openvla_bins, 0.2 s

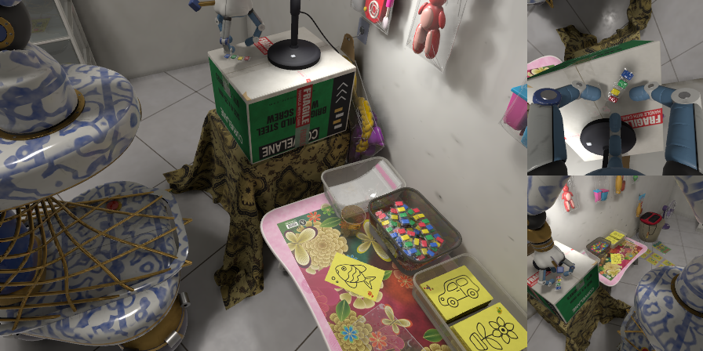R -70 -331 976, 2 69 72, 34 -68 65, 44, tips 0 -30 133, 26 15 132, -26 15 132. Camera 1089, -3 -69 -72

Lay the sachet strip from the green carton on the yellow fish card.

129 129 131 128 128 128 79 128 128 128 128 128 128 128 128 128
